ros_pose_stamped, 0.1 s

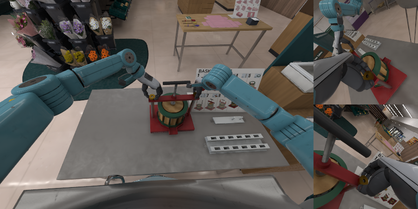R 513 -235 242, -1 0 -100, 97 -23 -2, 26, tips 15 26 124, 24 67 125, 6 68 125. L 510 1 242, 0 1 -100, 17 99 1, 26, tips 16 -26 124, 24 -67 125, 6 -68 125. Base. Head -3 53. Camera 112 -4 696, 60 -3 -80, -5 -100 0
right_pose: {position: {x: 0.5129, y: -0.2353, z: 0.2421}, orientation: {x: -0.785, y: -0.619, z: 0.004, w: 0.006}}
right_gripper: {position: 0.0264}
right_thumb: {thumb_x: 0.0149, thumb_y: 0.0261, thumb_z: 0.1239}
right_index: {index_x: 0.0239, index_y: 0.0672, index_z: 0.1249}
right_middle: {middle_x: 0.0062, middle_y: 0.0679, middle_z: 0.1249}
left_pose: {position: {x: 0.5103, y: 0.0009, z: 0.2418}, orientation: {x: 0.084, y: 0.996, z: 0.005, w: 0.001}}
left_gripper: {position: 0.0262}
left_thumb: {thumb_x: 0.0162, thumb_y: -0.0263, thumb_z: 0.1241}
left_index: {index_x: 0.0244, index_y: -0.0670, index_z: 0.1250}
left_middle: {middle_x: 0.0060, middle_y: -0.0680, middle_z: 0.1249}
base: {forward: 0.0000, left: 0.0000, turn_left: 0.000}
head: {pan: -0.051, tilt: 0.923}

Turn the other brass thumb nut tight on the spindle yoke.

right_pose: {position: {x: 0.5120, y: -0.2337, z: 0.2417}, orientation: {x: -0.859, y: -0.512, z: 0.002, w: 0.005}}
right_gripper: {position: 0.0280}
right_thumb: {thumb_x: 0.0139, thumb_y: 0.0246, thumb_z: 0.1240}
right_index: {index_x: 0.0238, index_y: 0.0683, index_z: 0.1250}
right_middle: {middle_x: 0.0062, middle_y: 0.0690, middle_z: 0.1250}
left_pose: {position: {x: 0.5116, y: 0.0007, z: 0.2415}, orientation: {x: 0.214, y: 0.977, z: 0.002, w: 0.002}}
left_gripper: {position: 0.0272}
left_thumb: {thumb_x: 0.0168, thumb_y: -0.0253, thumb_z: 0.1241}
left_index: {index_x: 0.0234, index_y: -0.0670, index_z: 0.1251}
left_middle: {middle_x: 0.0060, middle_y: -0.0695, middle_z: 0.1250}
base: {forward: 0.0000, left: -0.0002, turn_left: 0.000}
